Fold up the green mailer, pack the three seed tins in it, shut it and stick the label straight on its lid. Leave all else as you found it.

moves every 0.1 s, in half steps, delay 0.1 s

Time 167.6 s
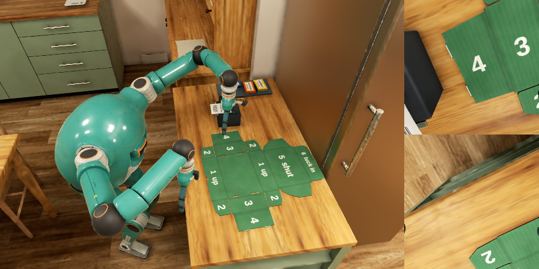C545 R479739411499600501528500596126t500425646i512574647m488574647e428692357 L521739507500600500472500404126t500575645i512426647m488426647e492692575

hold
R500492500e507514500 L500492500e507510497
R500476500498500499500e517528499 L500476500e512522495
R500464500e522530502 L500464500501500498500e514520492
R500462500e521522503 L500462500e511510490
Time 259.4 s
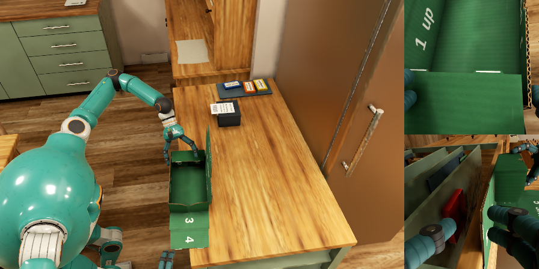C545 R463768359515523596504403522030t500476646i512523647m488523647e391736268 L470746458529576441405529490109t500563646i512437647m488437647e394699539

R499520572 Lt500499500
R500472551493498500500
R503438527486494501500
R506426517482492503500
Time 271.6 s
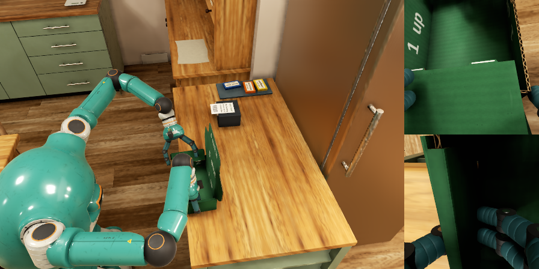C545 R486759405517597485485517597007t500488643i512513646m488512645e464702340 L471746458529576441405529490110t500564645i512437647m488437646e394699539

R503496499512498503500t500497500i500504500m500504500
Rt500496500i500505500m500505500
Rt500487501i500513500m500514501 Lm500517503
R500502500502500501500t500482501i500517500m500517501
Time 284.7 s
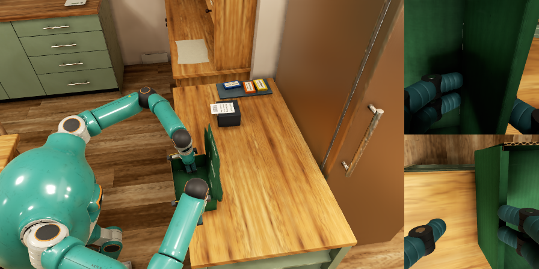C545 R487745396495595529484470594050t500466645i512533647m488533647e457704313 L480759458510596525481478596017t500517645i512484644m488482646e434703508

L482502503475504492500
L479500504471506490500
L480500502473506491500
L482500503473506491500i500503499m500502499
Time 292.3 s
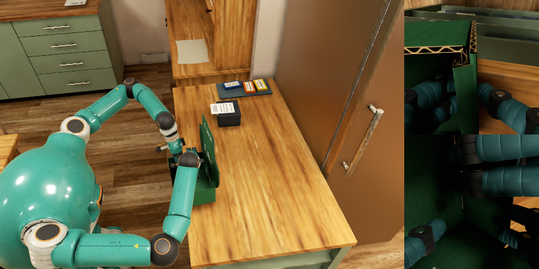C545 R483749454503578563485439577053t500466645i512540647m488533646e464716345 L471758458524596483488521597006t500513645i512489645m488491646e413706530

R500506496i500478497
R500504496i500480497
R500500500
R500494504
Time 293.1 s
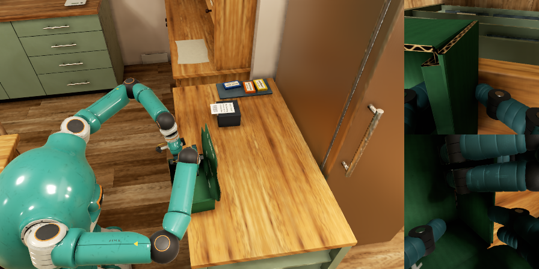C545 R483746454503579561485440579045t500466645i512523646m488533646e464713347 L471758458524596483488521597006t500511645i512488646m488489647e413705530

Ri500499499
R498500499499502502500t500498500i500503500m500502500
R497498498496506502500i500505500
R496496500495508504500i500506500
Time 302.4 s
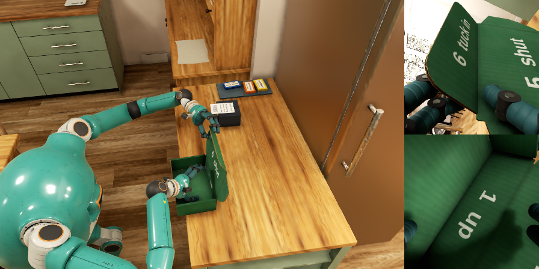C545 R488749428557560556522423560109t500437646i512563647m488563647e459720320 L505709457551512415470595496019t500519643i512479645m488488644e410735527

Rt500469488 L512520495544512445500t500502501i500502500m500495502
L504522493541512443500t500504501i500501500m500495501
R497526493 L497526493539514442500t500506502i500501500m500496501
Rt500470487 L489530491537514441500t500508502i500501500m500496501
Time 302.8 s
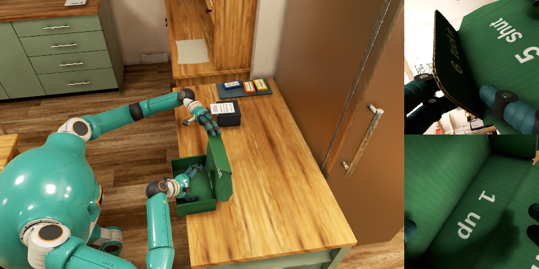C545 R488748428557560556522423560109t500436646i512563647m488563647e459720320 L506712456550518415512596527020t500516643i512476646m488482646e413735524

Rt500470487 L489528491529510455500i500501500
L496520495516506477500
Lt500506502
Rt500471488 Lm500499500
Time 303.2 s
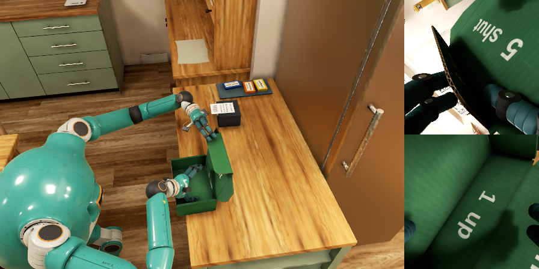C545 R488748428557560556522423560110t500436645i512563647m488563647e459720320 L504714455550518415538583541026t500520644i512475647m488479646e412739523

Rt500472488 Li500502500
L502508501496500507500t500505501m500499500
Rt500474489 L489496510479494527500i500501500m500498500e483494518
Rt500475490 L474482524460486551500t500507501i500500499m500496500
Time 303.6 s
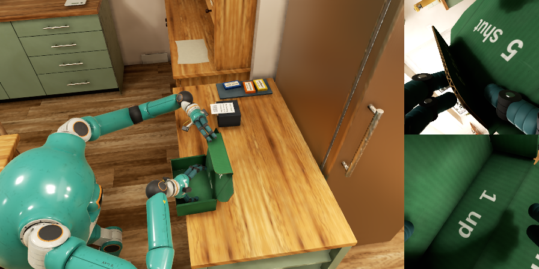C545 R488748428557560556522424561112t500434644i512563647m488563647e459719320 L504714455550518415535586538029t500521645i512474647m488478647e412740523

Rt500476491 L469480552453484563500t500506501i500500499m500495500
Rt500477492 L472486574452486565500
Rt500479492 L476498588457488556500t500504500
Rt500480493 L476504591463492546500t500503500
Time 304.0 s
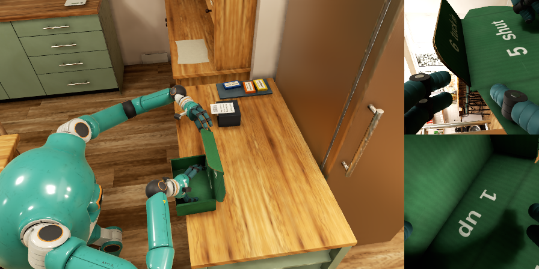C545 R488748427557561555522424561113t500433644i512563647m488563647e459719320 L497710467553512416490599509038t500528646i512472647m488473647e403737530

Rt500481493 L476506591469494540500e452490525
Rt500481494 L479508585474496536500t500500501e459488522
Rt500482495 L489506554485498521500t500499500
Rt500482495
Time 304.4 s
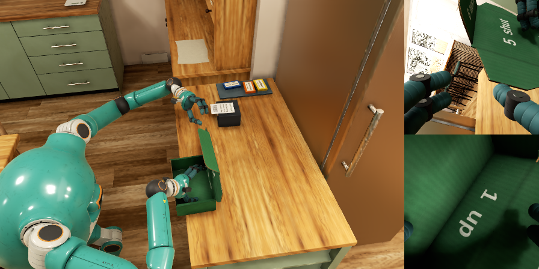C545 R488748427557561555522424562112t500434644i512563647m488563647e459719320 L492711486554509416464592487040t500530646i512472647m488473647e393735536

Rt500483495
Rt500483495
Rt500483495
Rt500484496
L504504500
Rt500484496
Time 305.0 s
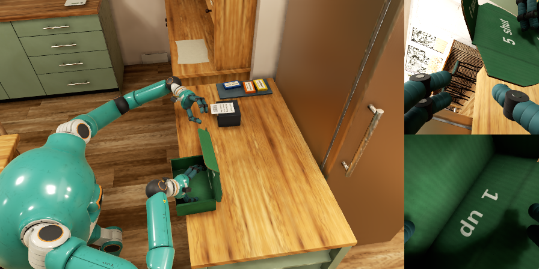C545 R487749427557562554523425562110t500436645i512563647m488563647e459719320 L492711486553509416463592486039t500529645i512472647m488473647e392735536

Rt500484496
hold
Rt500484495
hold
Rt500485495 L509510501499496518500
L522524502495492548500
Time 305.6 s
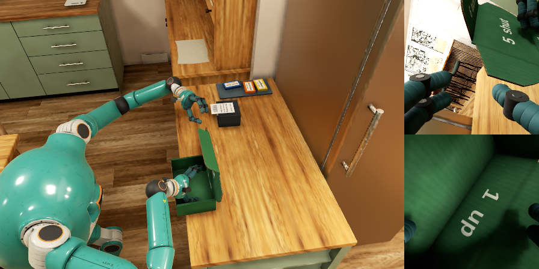C545 R487749427557562554523425562110t500436645i512563647m488563647e459719320 L492712486553510416461591486039t500529645i512472647m488473647e392735536

L532534505493490570500
Rt500485496 L536538505492490579500
L535538507493488582500
L535538507492488579500
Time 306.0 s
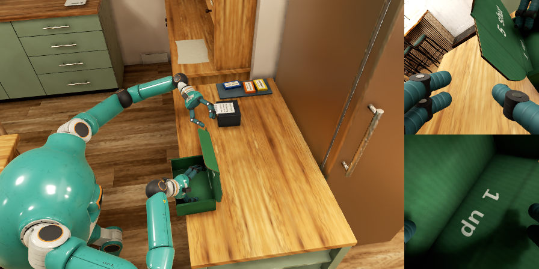C545 R487749427557562554523425562109t500436645i512563647m488563647e459719320 L498719487548532418423559478039t500529645i512472647m488473647e398725536

L536538505492488579500
L537540504492490579500e583462450
L533534492495492567500
Rt500485497 L525522473497496545500
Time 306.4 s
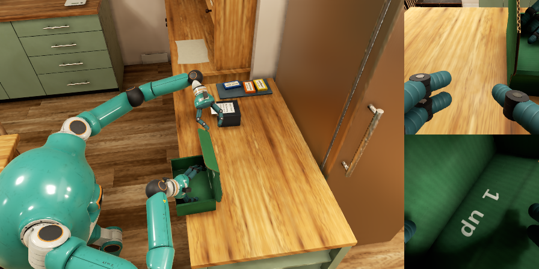C545 R487749427557562554523425562109t500436645i512563647m488563647e459719320 L505728487529551419405506470039t500529645i512472647m488473647e414717528

L517514459499502525500
L509506450500508507500
Rt500485496 L493500454501510494500
L476494470501512487500
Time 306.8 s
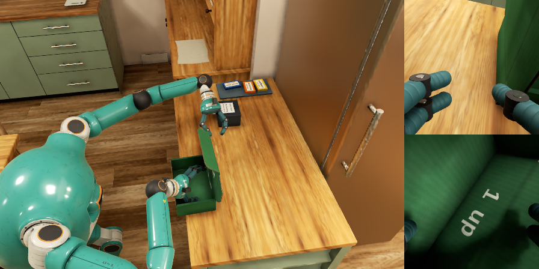C545 R487749427557562554523425562109t500437646i512563647m488563647e459719320 L507730477518554418404491473039t500529645i512472647m488473647e424715520

L463494480501514487500
L460496481499516490500
L462500478499516495500
L466502471501516498500
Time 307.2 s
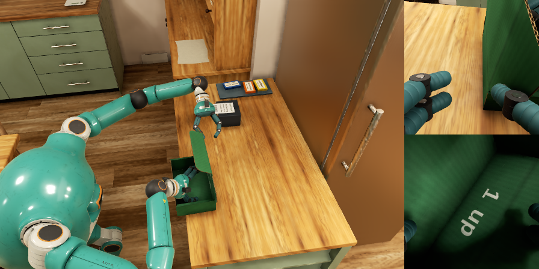C545 R487749427556562554523425562109t500437646i512563647m488563647e459719320 L499729473514553416401500483038t500528645i512472647m488473647e419717524

L472500465500516500500
L480502460499514502500t500502501e505500496
L490502454499512502500t500504501
Rt500485495 L500500449500510500500t500505501
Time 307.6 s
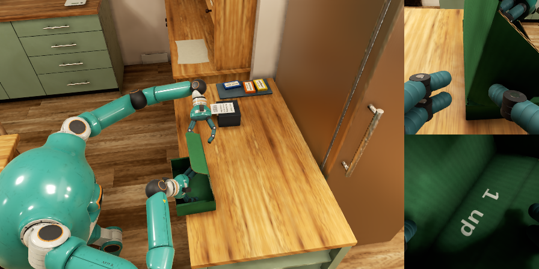C545 R487749427557562554523425562109t500436646i512563647m488563647e459719320 L493729466505553415400500494036t500525645i512472647m488473647e418718525

L506502459500506500500t500505501
L506502478t500505501
hold
Rt500485496
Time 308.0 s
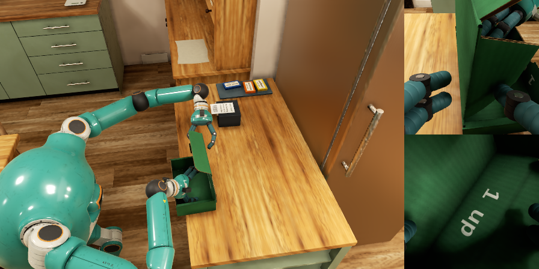C545 R487749427557562554523425562109t500437645i512563647m488563647e459719320 L493728459502553415400500498041t500530646i512472647m488473647e421719522

hold
L506502494t500495500i500505500m500505500
L509502485
L511502478t500495500i500505500m500505500
L512502477500496500500t500501500i500505500m500505500
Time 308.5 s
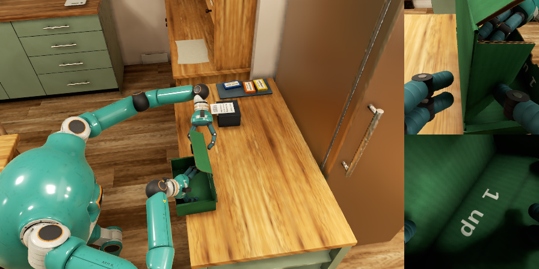C545 R487749427557562554523425562109t500436645i512563647m488563647e459719320 L494728457502553415400501498035t500528646i512476647m488476647e422719521

L511502478500488500500i500505500m500505500
Rt500486497 L508502486500478500500i500505500m500505500
L506502494500478500500i500505500m500505500
L505502499500488500500i500505500m500505500
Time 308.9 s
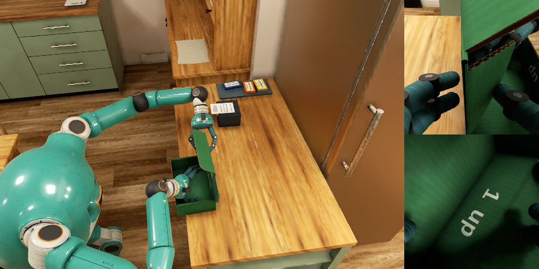C545 R487749427557562554523425562109t500437645i512563647m488563647e459719320 L495728453509553416401500490031t500529646i512481647m488481647e421719522

L504502500i500505500m500505500
Li500505500m500505500
Li500505500m500505500
Rt500485496 Li500501500m500502500
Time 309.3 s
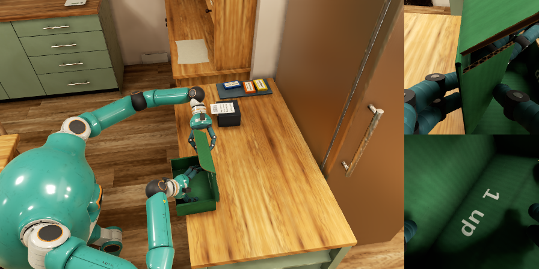C545 R487749427556562554523425562109t500437646i512563647m488563647e459719320 L495728453513553416401501485026t500529646i512486647m488487647e419719524

Lt500490497i500506497m500506497
Lt500480493i500512494m500512494
Lt500473490i500518491m500517491
Lt500480492m500516492
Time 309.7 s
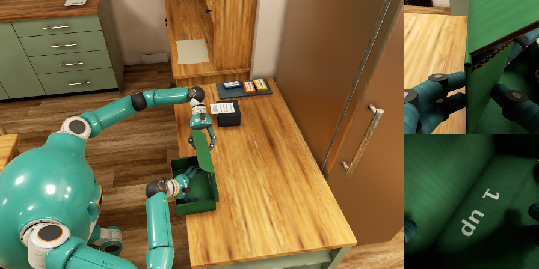C545 R487749427556562554523425562109t500437646i512563647m488563647e459719320 L496728453513553416401501485017t500524644i512490646m488490646e419719524

Lt500487496i500515494m500516493
Lm500516494
Lt500488496
Lt500486495i500514494m500516493
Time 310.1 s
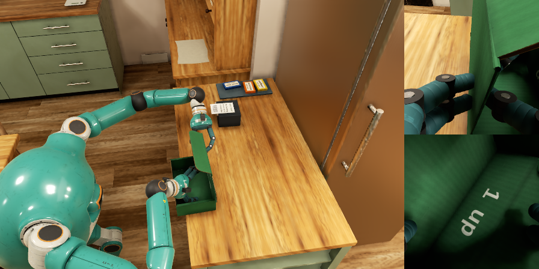C545 R487749427556562554523425562109t500437646i512563647m488563647e459719320 L496728453513553416401501485002t500515642i512496644m488496644e419720524

Lt500485494m500516492
Rt500484496 Lt500484493i500514493m500517491
Lt500489496i500511495m500513494
Lt500495498i500505498m500507497
Lt500499500i500501500m500501500
Lt500501500i500499500m500499500
Lt500502500i500497500m500497500
Lt500503499i500496499m500496499
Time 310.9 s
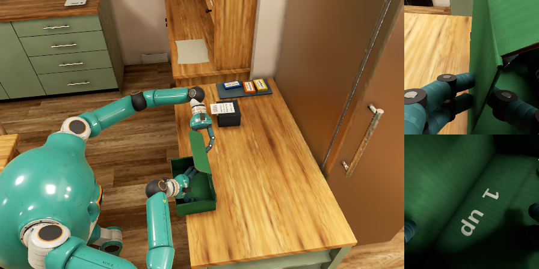C545 R487749427556562554523425562109t500437646i512563647m488563647e459719320 L496728453513553416401501485004t500517644i512496645m488495646e419719524

Lt500509501i500487500m500487500
Lt500517502i500482500m500482500
Lt500519501i500477500m500481500
Lt500517501i500486501m500488501
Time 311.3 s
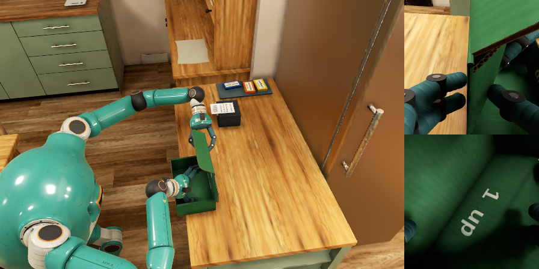C545 R487749427557562554523425562109t500437646i512563647m488563647e459719320 L495728453513553416401501485025t500526644i512484645m488484646e419719524

Lt500511500i500494501
Rt500485495 L502502504499508502500i500500501
L500502512499524502500t500502500
L497504528500528500500t500499500
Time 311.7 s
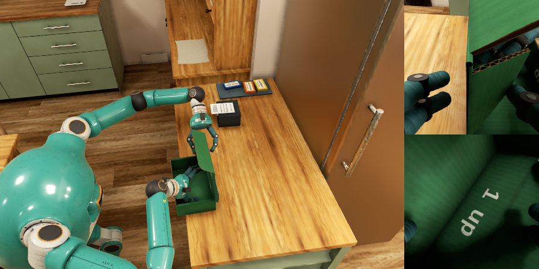C545 R487749427557562554523425562109t500437646i512563647m488563647e459719320 L495728454511553416401500487055t500543645i512471646m488472647e420719523

L492504549500518500500t500497501
R500518507 L487502565500508500500t500494501e486488515
R500508516503502502500t500484496 L485502572t500492500
R499500525505504503500 L489502558t500491500
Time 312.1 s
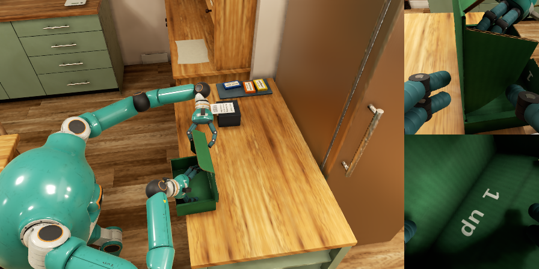C545 R488749427557562554523425562110t500436645i512563647m488563647e459719321 L493728463499553415400500501052t500541646i512472647m488472647e422718522

R497492528506504501500t500488497 L494502529t500491500
R497492521t500493498 Lt500493500
R498496511504502500500t500498500
Rt500502501
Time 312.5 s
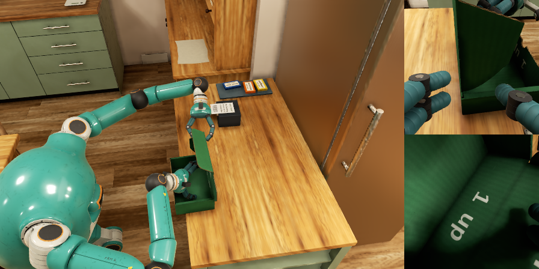C545 R487747432557562554525425561122t500424642i512563647m488563647e461719326 L491729471499553415400500501042t500531646i512472647m488472647e419717524

Rt500506503m500499500
Rt500513504i500496501m500496501
Rt500517504i500493501m500493501
Rt500504501i500499500m500499500
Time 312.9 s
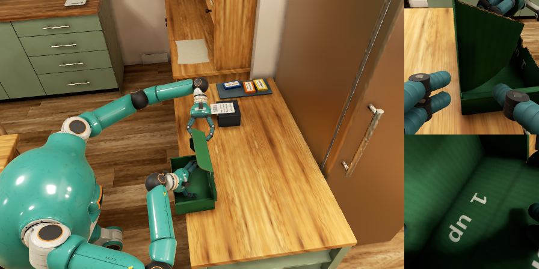C545 R487747432557562554526424560116t500429645i512562647m488562647e461719326 L491729471499553415400500501040t500529646i512472647m488472647e419717524

Rt500504501i500498500m500498500 L498500499
Rt500498499i500505499m500505499
Rt500499499
hold
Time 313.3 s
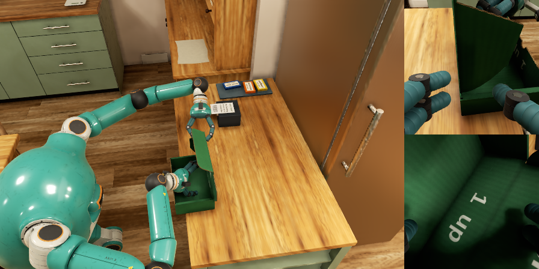C545 R487746432557562554526424560105t500438647i512559647m488559647e461719326 L491728470499553415400500501040t500529646i512472647m488472647e419717524

hold
R482464480501482510500t500510500i500491500m500491500 L466496510506512471500t500508500i500492500m500492500
R465430454502466520500t500514500i500488500m500488500 L434490521511526439500t500517500i500484500m500484500
R468418428505458526500i500488500m500488500e462468396 L420484525512530428500t500524500i500476500m500476500
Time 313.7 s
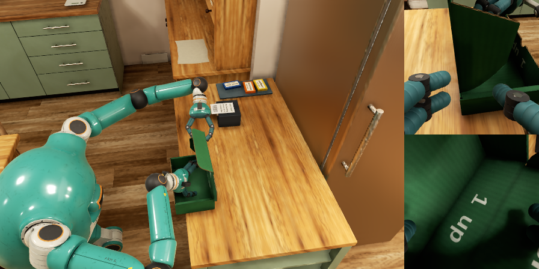C545 R486744431553563557525425561106t500438646i512561647m488561647e460717323 L489729471500554416400508505043t500530646i512471647m488471647e416718527

R482430413508458530500i500488500m500488500e454516405 L422486521513530431500t500525500i500473500m500473500
R501448396515468534500t500503500i500488500m500488500e447536413 L429490514514532434500t500520499i500479499m500479499
R510460385519480539500t500503500i500488500m500488500e442524417 L438488503517534433500
R516474384519496546500t500506500i500488500m500488500 L457488470522538436500
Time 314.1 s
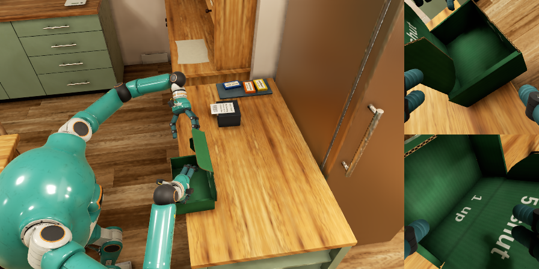C545 R482729413521567572524425562079t500450646i512545647m488545647e451716303 L472725476513559420422555529099t500558646i512442647m488442647e396717538

R518482387517508554500t500508500i500488500m500488500 L477488437527540439500t500502500i500498500m500498500e503494499
R526494397513522564500t500509500i500489500m500489500 L495492418529532447500
R533502406511532572500t500509500i500495500m500495500 L502496410528520454500
R538508420509538575500t500511500i500496500m500496500 L512510405523492469500
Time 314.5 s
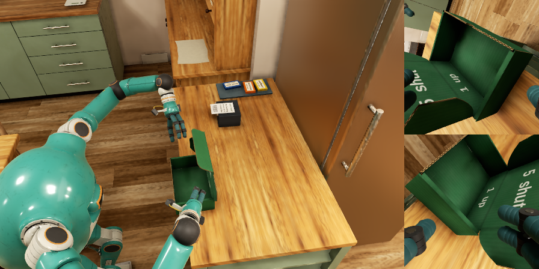C545 R486725389500561580556434550057t500457646i512532647m488532647e440717289 L467723465521566428464574557110t500564645i512437646m488437647e394715539

R549510434507540574500i500499500m500499500 L523522402516460481500
R569512462503538569500t500505499i500494499m500494499 L531534409509446485500e556486473
R584514492500536563500t500502500i500499500m500499500 L535544421506446482500e566502463
R570514507497528547500t500505499i500497499m500497499 L546552434504450481500e580532448
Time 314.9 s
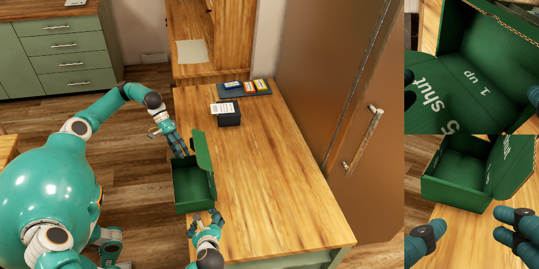C545 R497727375492554584593474526044t500467646i512528646m488528647e440717289 L471727445546570445465571561110t500564645i512437647m488437647e404713535

R534508506498514522500t500512497i500493498m500493498 L559558447501456479500
Rt500502500i500499500m500499500 L558562460500468484500
Rt500499501i500503501m500503501 L547560479501482491500
R500498500 L530546497499492497500
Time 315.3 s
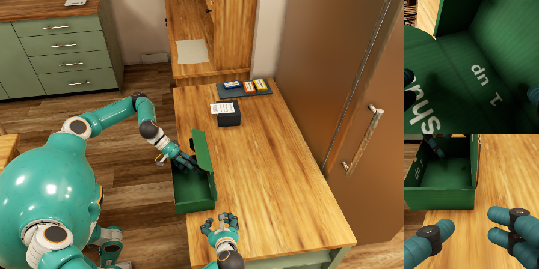C545 R506729376490553584599496514030t500475644i512523645m488523645e446717296 L483739433569563464458575550110t500564645i512437647m488437647e420723523

L514524504
R500500500
hold
hold
R532502524501510503500 L500510504
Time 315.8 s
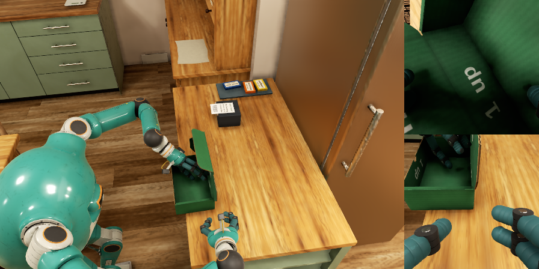C545 R506728376490553584599496514039t500472645i512527647m488527647e446717296 L487745432571562466457576549110t500564645i512437647m488437647e421727521

R564504549500520504500 L499520509
R570506562499520506500 L501526510
R555504563500516504500 L501522510
R528502563501506503500e524492542 L500520507
